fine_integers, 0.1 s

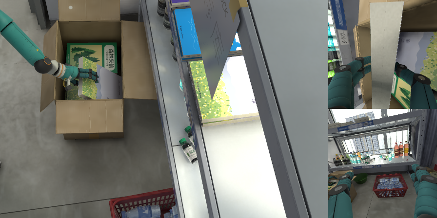R 331 -387 768, 91 41 -7, 40 -91 -8, 126, tips 0 -75 146, 12 74 147, -12 74 147. L 503 440 430, 77 17 -62, -61 -12 -78, 41, tips 0 29 146, 12 -29 147, -12 -29 147. Base. Camera 825 -589 2372, 0 44 -90, 99 15 8
33071,-38669,76766,-20458,-3493,-18753,12610,0,-7488,14559,1151,7365,14673,-1152,7365,14673,50298,43987,42977,-18156,14787,-7051,4131,0,2900,14562,1151,-2941,14674,-1152,-2940,14696,0,0,0

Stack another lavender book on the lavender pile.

33080,-38671,76758,-20452,-3489,-18754,12610,0,-7488,14559,1151,7366,14673,-1151,7365,14673,50701,44139,42680,-18134,14794,-7035,2353,0,2750,14561,1151,-2397,14680,-1152,-2395,14702,-8,-1,4
